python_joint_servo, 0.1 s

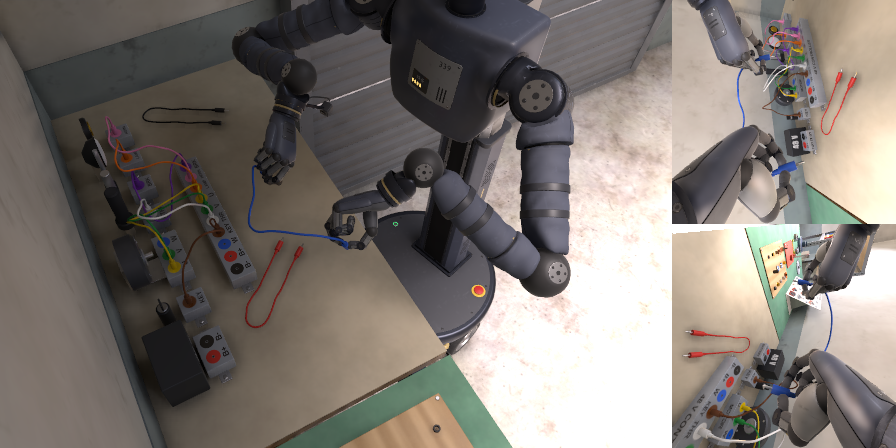R joints 52 44 -52 135 32 -79 -9, 509 -129 235, 66 -29 -70, 41 91 0, 1, tips 18 34 106, 20 56 108, 7 45 63, -10 43 56, -22 42 51. L joints 46 40 -45 135 31 -82 -15, 509 125 235, 65 30 -70, -41 91 0, 2, tips 17 -34 106, 18 -56 108, 7 -45 63, -10 -43 56, -22 -42 51. Torso joints 760. Base. Camera 950 566 1214, -39 -41 -82, -72 69 0
right.servo_j([0.902, 0.773, -0.902, 2.351, 0.556, -1.377, -0.165])
right.gripper.move(0.001)
right.move_thumb(0.018, 0.034, 0.106)
right.move_index(0.020, 0.056, 0.108)
right.move_middle(0.007, 0.045, 0.063)
right.move_ring(-0.010, 0.043, 0.056)
right.move_little(-0.022, 0.042, 0.051)
left.servo_j([0.803, 0.701, -0.784, 2.348, 0.535, -1.439, -0.261])
left.gripper.move(0.002)
left.move_thumb(0.017, -0.034, 0.106)
left.move_index(0.018, -0.056, 0.108)
left.move_middle(0.007, -0.045, 0.063)
left.move_ring(-0.010, -0.043, 0.056)
left.move_little(-0.022, -0.042, 0.051)
torso.move(0.760)
base.move(0.000, 0.000, 0.000)

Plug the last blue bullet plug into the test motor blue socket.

right.servo_j([0.904, 0.768, -0.904, 2.350, 0.554, -1.381, -0.164])
right.gripper.move(0.000)
right.move_thumb(0.019, 0.041, 0.102)
right.move_index(0.020, 0.048, 0.103)
right.move_little(-0.021, 0.041, 0.052)
left.servo_j([0.800, 0.706, -0.781, 2.352, 0.537, -1.437, -0.261])
left.gripper.move(0.000)
left.move_thumb(0.018, -0.042, 0.103)
left.move_index(0.020, -0.049, 0.105)
left.move_ring(-0.011, -0.042, 0.056)
base.move(0.000, 0.000, 0.092)
